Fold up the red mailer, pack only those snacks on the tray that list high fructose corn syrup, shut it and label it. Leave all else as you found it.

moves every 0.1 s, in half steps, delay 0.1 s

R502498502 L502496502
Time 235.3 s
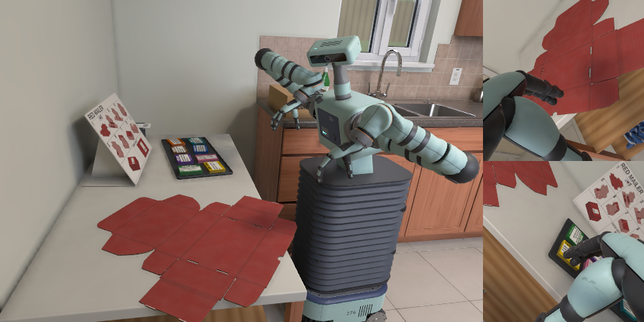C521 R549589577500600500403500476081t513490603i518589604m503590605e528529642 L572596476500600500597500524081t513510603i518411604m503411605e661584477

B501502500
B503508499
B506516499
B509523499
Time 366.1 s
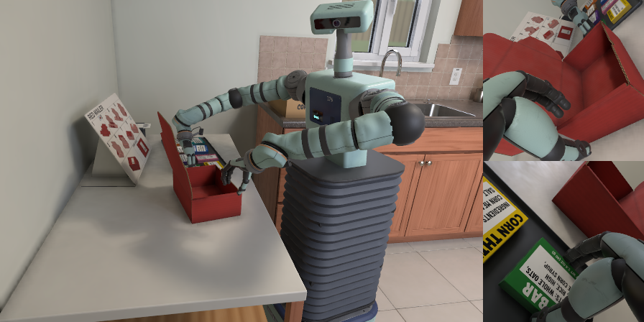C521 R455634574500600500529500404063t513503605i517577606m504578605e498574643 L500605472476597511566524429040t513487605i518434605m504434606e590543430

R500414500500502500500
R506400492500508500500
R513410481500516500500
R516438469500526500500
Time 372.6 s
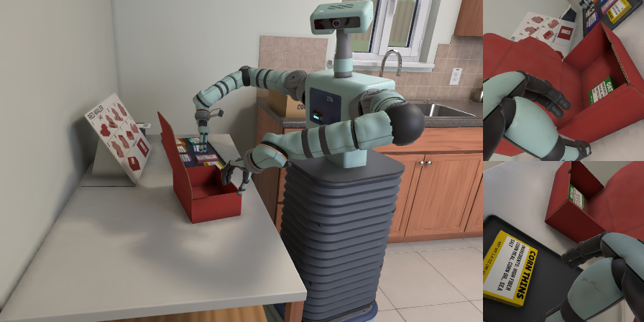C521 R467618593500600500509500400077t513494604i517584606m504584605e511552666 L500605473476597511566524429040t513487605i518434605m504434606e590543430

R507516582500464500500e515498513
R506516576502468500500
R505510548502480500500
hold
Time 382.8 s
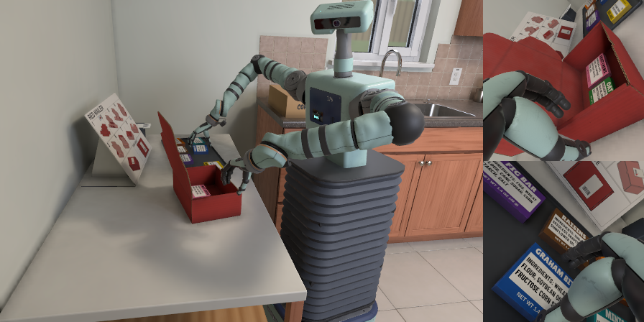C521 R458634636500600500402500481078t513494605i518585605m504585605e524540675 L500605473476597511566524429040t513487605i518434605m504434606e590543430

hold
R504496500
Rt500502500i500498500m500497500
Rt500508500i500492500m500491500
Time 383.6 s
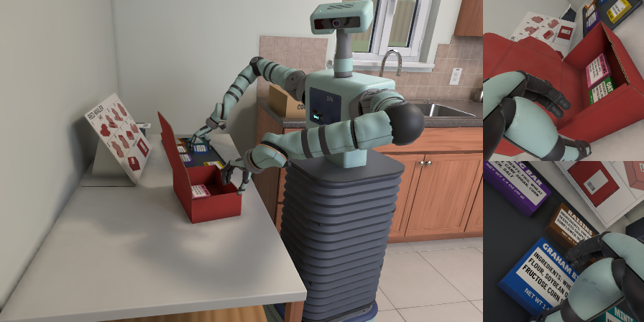C521 R458635636500600500402500481065t513501605i518579606m504580605e524541675 L500605473476597511566524429040t513487605i518434605m504434606e590543430

Rt501517500i500488501
R498498500t501518499i500487500m500493499
R494500498
R494500498m500494500
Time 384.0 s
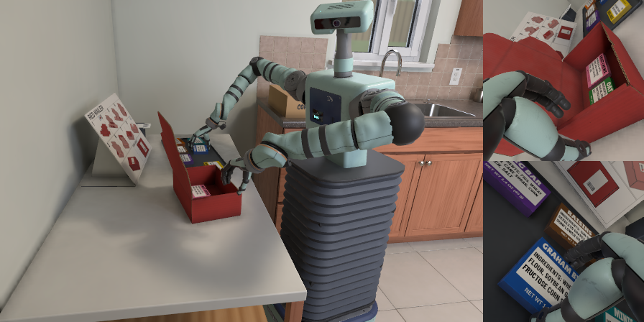C521 R457635636500600500402500481063t513502605i518577606m504577605e523541675 L500605473476597511566524429040t513487605i518434605m504434606e590543430

R496494496i499489500
R500458492
R503422480500498500500
R507426448500496500500
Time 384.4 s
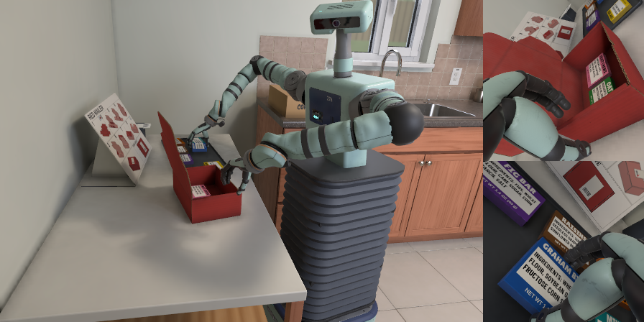C521 R457627633500600500402500481062t513502605i517577606m504578605e525537675 L500605473476597511566524429040t513487605i518434605m504434606e590543430

R511450417500496500500
R512470403500496498500e465514480
R512478397500494498500
R512480397500494500500
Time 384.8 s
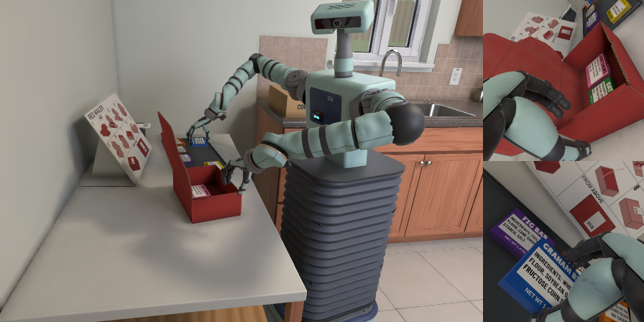C521 R459619613500600500403500477062t513502605i517577606m503578605e519538672 L500605473476597511566524429040t513487605i518434605m504434606e589543430

R512480399500496500500
R512478399500496500500
R514478397498494502500
R512480397498494502500e442522439
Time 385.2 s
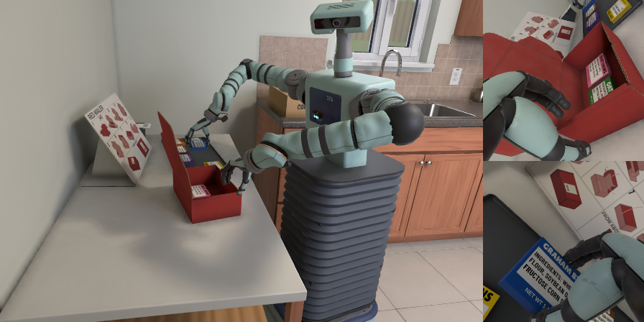C521 R461615590500600500403500474062t513502605i517577606m503578605e508545663 L500605473476597511566524429040t513487605i518434605m504434606e590543430

R512480399500494500500e444520433
R512480399500494500500e448522429
R512480399t499518500
R514480399500496500500
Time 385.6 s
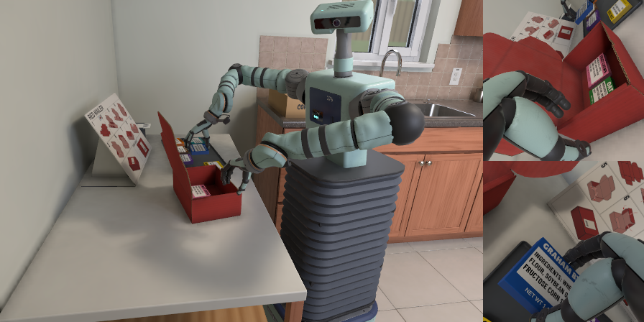C521 R463612571500600500404500471062t513502605i517577606m503578605e499548652 L500605472476597511566524429040t513487605i518434605m504434606e590542430

R514480399500494500500
R516486399498494502500
R520490399498494502500
R524494400
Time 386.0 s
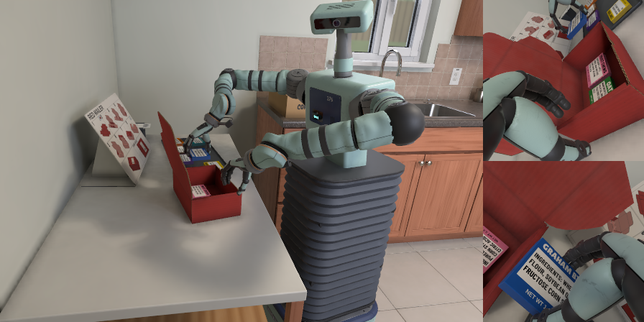C521 R467609545500600500406500466063t512502605i517577606m503578605e489552627 L500605472476597511566524429040t513487605i518434605m504434606e590542430

R526500402498496500500
R526502402t502518500e494508400
R528500402498496500500
R528500402
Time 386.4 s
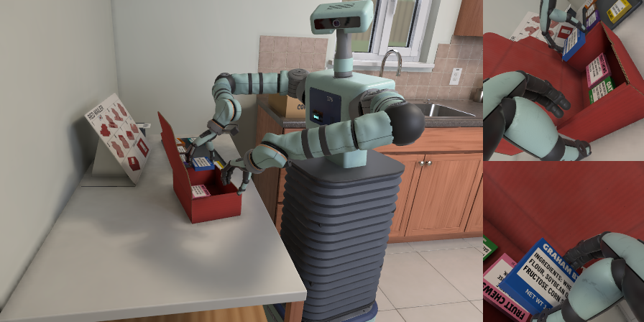C521 R473609522501600500407501464063t512502605i517577606m503578605e488554605 L500605472476597511566524429040t513487605i518434605m504434606e590542430

R526502402498496502500
R526502402498496502500
R525500410498496500500
R517498447
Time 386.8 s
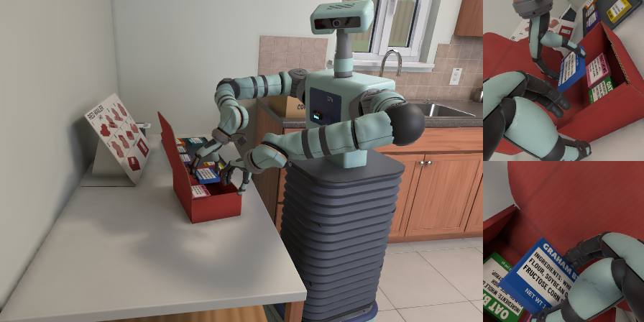C521 R478611501501600501408501462063t513502605i517577606m503578605e492557584 L500605472476597511566524429040t513487605i518434605m504434606e590542430

R505498486498498502500
hold
hold
hold
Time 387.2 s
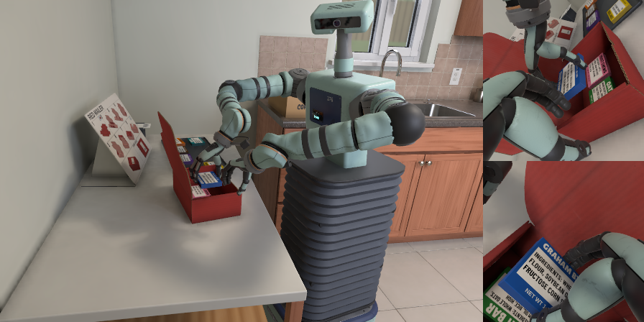C521 R479611498500600500408500461063t513502605i517577606m503578605e493557582 L500605472476597511566524429040t513487605i518434605m504434606e590542430

hold
hold
hold
hold
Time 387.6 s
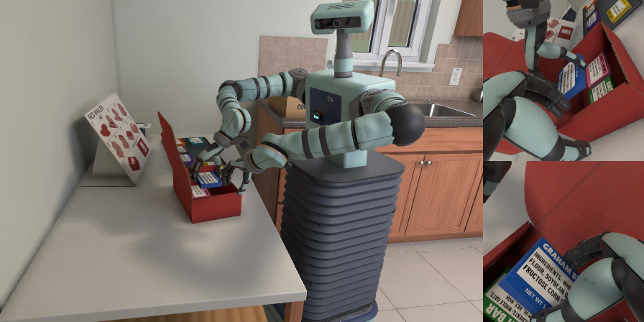C521 R479611498500600500408500461063t513502605i517577606m503578605e493557582 L500605472476597511566524429040t513487605i518434605m504434606e590542430

R500532504
R500568504
R502574504
R502562504
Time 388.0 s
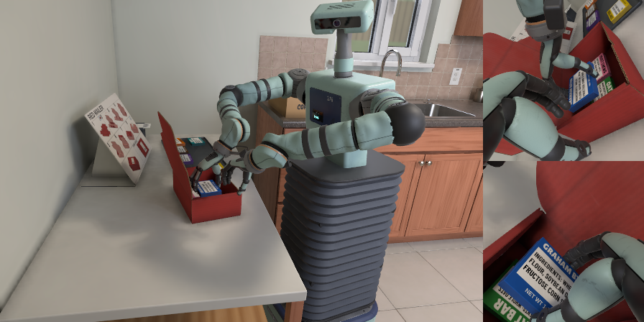C521 R479623499500600500408500461063t513502605i517577606m503578605e495564582 L500605472476597511566524429040t513487605i518434605m504434606e590542430

R502550502
R502538504t500513500i500491501m500496500e508520492
R502520504t500504500i500497500m500499500
Rt500499500i500501500m500501500
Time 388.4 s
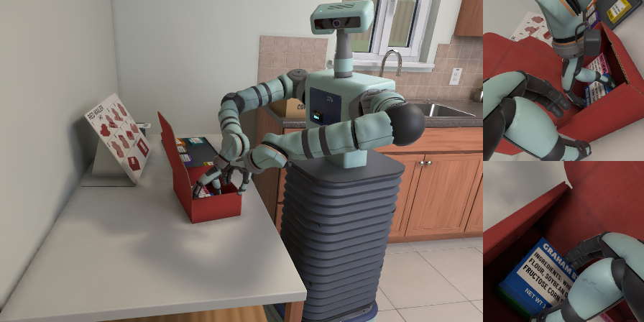C521 R479631499500600500408500461063t513502605i517577606m503578605e496569581 L500605472476597511566524429040t513487605i518434605m504434606e590542430

Rt500499500i500501500m500501500
Rt500499500i500502500m500502500
Rt500498500i500502500m500503500
R502498502m500502500
hold
R502488502i500501500m500501500 L498492504500496500500t500497500i500502501m500504500
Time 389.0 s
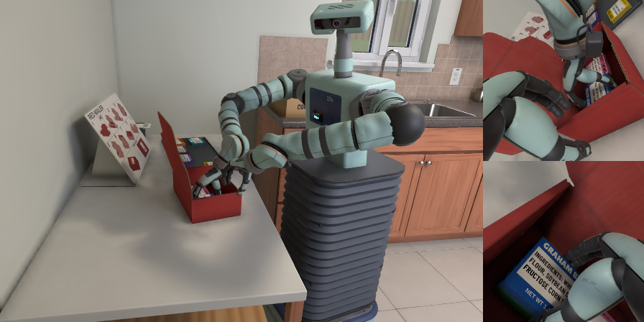C521 R479632499500600500408500461070t513498605i517581606m503581605e496569581 L500605472476597511566524429040t513487605i518434605m504434606e590543430

R500450502t500499500i500501500 L484470509500484502500t500495500i500504501m500505500
R500418504i500501500m500501500 L475452513502474502500i500505500
R502438504t500499500i500501500m500501500 L483464513502482500500t500496499i500503499m500502499
Rt500499500 L494484508500494500500t501488497i500508498m500505498e500514498
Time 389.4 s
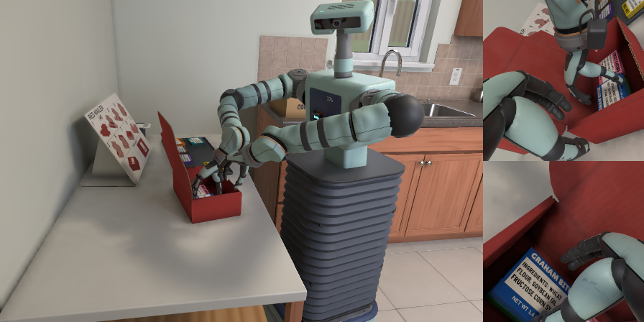C521 R479621499500600500408500461072t513497605i517582605m503582605e494563582 L496599474474596509574526438032t513483605i518438605m504438606e587535432

Lt500497500i500502500m500502500e506542492
Lt500494499i500505500m500503500e508546492
Lt499506501i500497501m499498501e506546494
R499484514t500498500i500502500m500502500 L496488506500494502500e504538496
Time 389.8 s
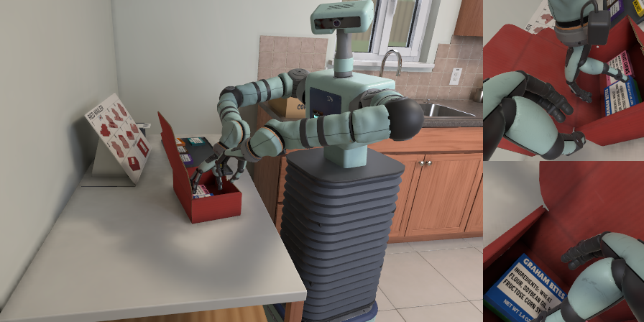C521 R479620498500600500408500461074t512496605i517583605m503583605e494563582 L496598474475596509575525439021t513476603i518443605m504442605e590544430

R494454534 L481464513502480502500m500498500e488508503
R487442559 L469444518502470502500
R479462585 L465436520502468502500
R476482600e479480591 L465438520504466500500
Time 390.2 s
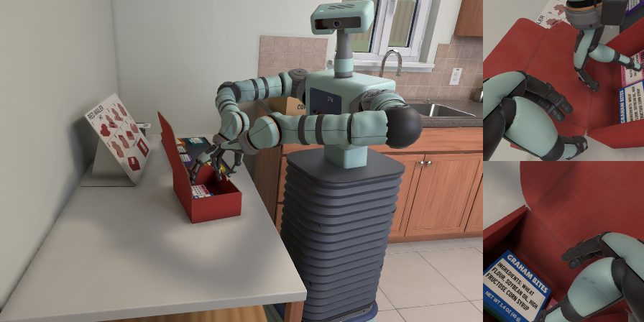C521 R477612507499600499408499461078t512494605i518585605m503584605e489557594 L491590475472596505583527452029t512482604i518439605m504440605e586541431

R476488604502498498500 L463438518504464502500
R476488604 L463440518504464502500
R476490606 L461442518504466502500
R476490606502498500500 L455444521502466502500i500501500
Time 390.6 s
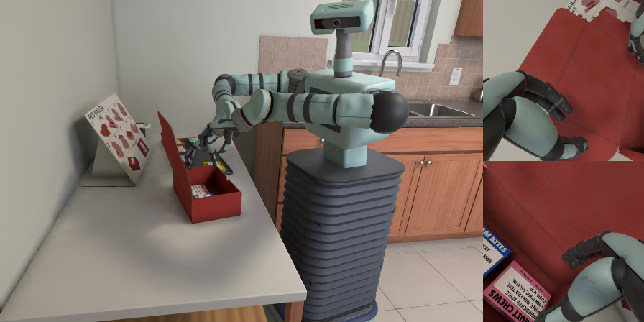C521 R471610530500600500408500460078t512494605i518585605m503584605e488554617 L482577479471596501593528476030t512482604i518439605m504440605e578536435

R474494606 L451448525502466502500t501493499i500505499m500502500
R472496604 L447452525504464502500t500499500i500501500m500501500
R470500602500498498500 L443458527504464502500t500495500i500503500m500502500
R468504602 L438462530502466502500t501485496i500510497m500506498
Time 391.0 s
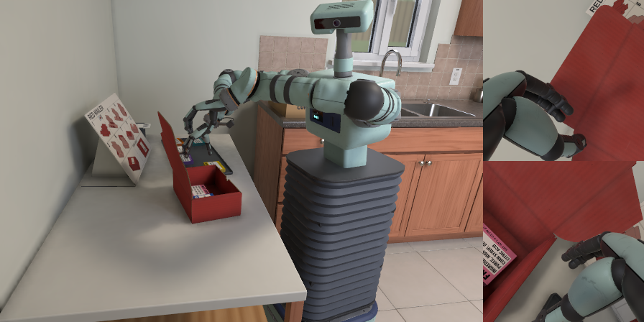C521 R464609552500600500409500459078t512494605i517585605m503584605e493551639 L470567483471596496596529502025t513479604i518442605m504441605e564531444

R466506600 L432466530502466502500t500500501i500501500m499500500
R466508598500498500500 L428470532502466502500i500497501m500500501
R466508598e540478560 L424474532502466502500
R466508598 L436478528502470502500t500504500
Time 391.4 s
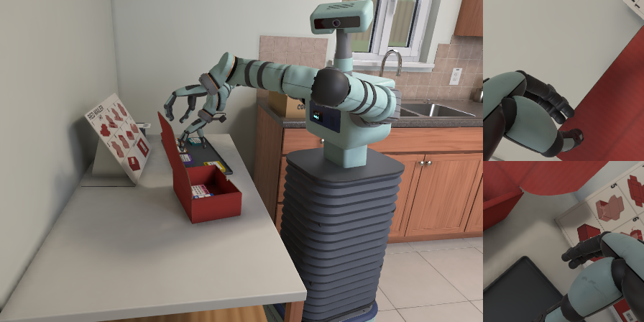C521 R457611572500600499409500457078t512494605i517585605m503584605e499549652 L456560489472596491592529524019t513475604i518445605m503443605e552529456

R468508598502498500500 L469486516500484502500
R468508596 L496496502500496502500
R467506594500498500500
R467506594
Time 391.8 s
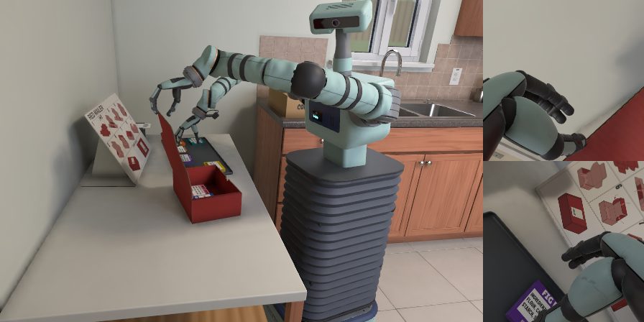C521 R448614597501600500410501456078t512494605i517585605m503584605e510543665 L447558493473596488588530537024t513479604i518442605m504443606e545528467

R468508596
R466510598500498502500
R466510598
R468508598502498500500
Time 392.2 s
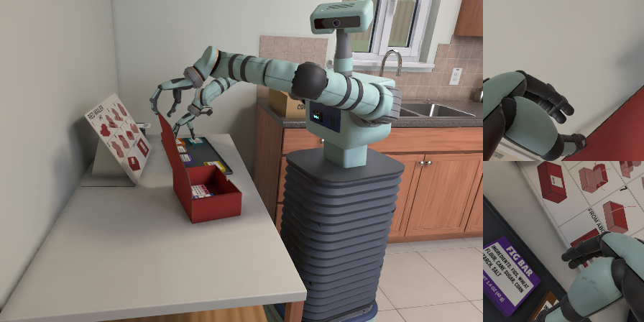C521 R440616618500600499411500455078t512494605i517585605m503584605e515542670 L447558493473595488588530537024t513479604i518442605m504443606e545528467

R468506596
R468508596502498502500
R468508596
R466508596500498500500
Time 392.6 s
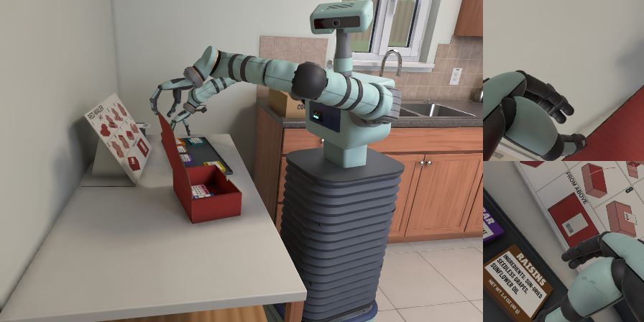C521 R432619640500600500411500454078t512494605i517585605m503584605e516545671 L447558493473595488588530537024t513479604i518442605m504443606e545528467

R466508596500496500500
R473506580
R488502541
hold
